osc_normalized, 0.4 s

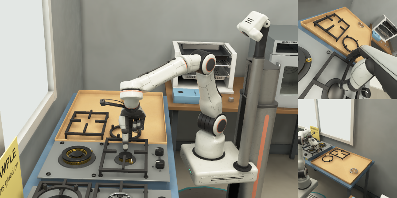R 519 189 889, 3 15 -99, -18 -97 -15, 88, tips 21 12 177, 33 121 178, 9 122 178, -14 61 79, -31 60 72. Base. Camera 693 1607 1676, -17 -91 -38, -98 17 3

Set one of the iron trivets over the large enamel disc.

[-0.004, -0.002, -0.018, -0.046, 0.009, 0.005, -0.31, -0.031, -0.362, 0.082, 0.015, 0.200, 0.021, 0.004, 0.182, 0.034, 0.000, 0.000, 0.000, 0.000, 0.000, 0.000, 0.000, 0.000, 0.000]
